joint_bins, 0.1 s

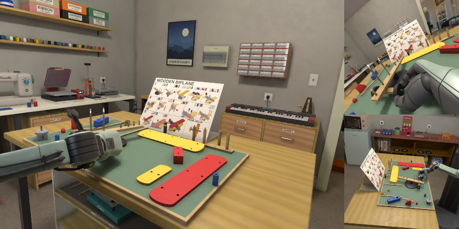R joints 82 -16 113 64 -65 2, 357 -317 51, 86 27 -43, 30 -95 0, 18, tips 19 30 148, 20 82 150, 8 54 76, -13 51 68. Torso joints 665. Base. Camera -401 -254 332, 89 -41 -22, -41 -91 5

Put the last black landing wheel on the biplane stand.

128 128 128 128 128 128 7 128 125 129 127 132 129 128 128 128 128 128 128 128 128 128 128
